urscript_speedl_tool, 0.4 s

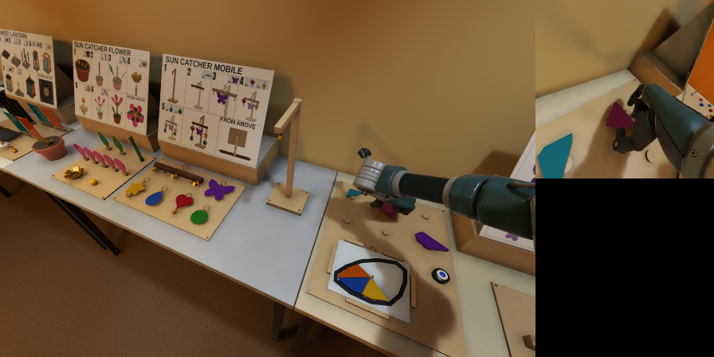R 378 549 437, 13 98 17, 99 -14 4, 30, tips 16 16 107, 16 78 107, 6 43 74, -10 40 66, -22 39 59. Base. Camera 571, 0 70 71, 100 0 0

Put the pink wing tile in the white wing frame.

speedl(in_tool([-0.002, 0.004, 0.029, -0.04, 0.00, -0.01]), a=5)
rq_move(176)
set_thumb([0.000, 0.000, 0.000])
set_index([0.000, 0.000, 0.000])
set_middle([0.000, 0.000, 0.000])
set_ring([0.000, 0.000, 0.000])
set_little([0.000, 0.000, 0.000])
set_base([0.000, 0.000, 0.000])
